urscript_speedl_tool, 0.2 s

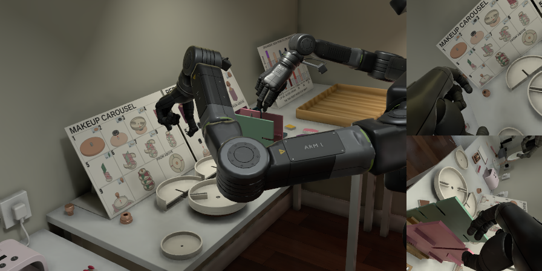R 180 500 1478, -33 91 25, -62 -1 -79, 26, tips 15 27 124, 23 68 125, 6 67 125, -10 40 66, -22 39 60. L -85 444 1137, 0 100 0, 74 0 -67, 39, tips 15 -9 115, 15 -84 117, 6 -43 74, -10 -40 66, -21 -39 60. Base. Camera 1524, -2 37 93, 100 6 0

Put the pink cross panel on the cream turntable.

speedl(in_tool([0.002, 0.007, 0.088, 0.01, -0.03, -0.05]), a=5) # right
rq_move(187) # right
set_thumb([0.000, 0.000, 0.000]) # right
set_index([0.000, 0.000, 0.000]) # right
set_middle([0.000, 0.000, 0.000]) # right
set_ring([0.000, 0.000, 0.000]) # right
set_little([0.000, 0.000, 0.000]) # right
speedl(in_tool([0.000, 0.000, 0.000, 0.00, 0.00, 0.00]), a=5) # left
rq_move(151) # left
set_thumb([0.000, 0.000, 0.000]) # left
set_index([0.000, 0.000, 0.000]) # left
set_middle([0.000, 0.000, 0.000]) # left
set_ring([0.000, 0.000, 0.000]) # left
set_little([0.000, 0.000, 0.000]) # left
set_base([0.000, 0.000, 0.00])
